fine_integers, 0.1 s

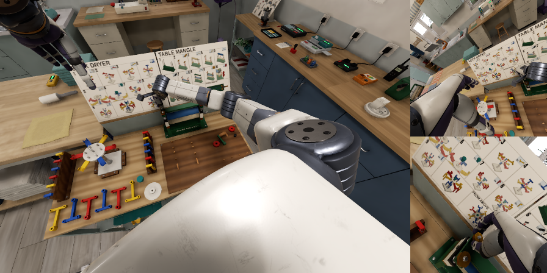R 715 -204 211, 0 0 -100, 100 -7 1, 14, tips 15 32 124, 24 59 125, 8 63 126, -10 43 56, -22 42 51. L 564 -4 568, 0 0 -100, -100 0 0, 96, tips 15 12 123, 21 -106 124, 4 -106 125, -13 -107 122, -28 -104 102. Base. Head -39 57. Camera 105 -42 782, 42 -34 -84, -63 -78 0
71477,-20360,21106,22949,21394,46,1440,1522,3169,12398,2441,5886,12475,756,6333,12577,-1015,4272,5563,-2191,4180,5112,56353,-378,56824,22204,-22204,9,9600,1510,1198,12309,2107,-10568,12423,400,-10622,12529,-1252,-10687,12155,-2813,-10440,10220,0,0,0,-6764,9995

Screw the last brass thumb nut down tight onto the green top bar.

71395,-20597,21106,23497,20801,-15,48,1753,6161,11101,2142,4563,11929,589,4623,11785,-1068,4220,5584,-2136,4123,5183,56317,-532,56839,22211,-22211,2,9600,1510,1198,12309,2107,-10568,12423,400,-10623,12529,-1252,-10687,12155,-2813,-10440,10220,2,-3,0,-6778,9984
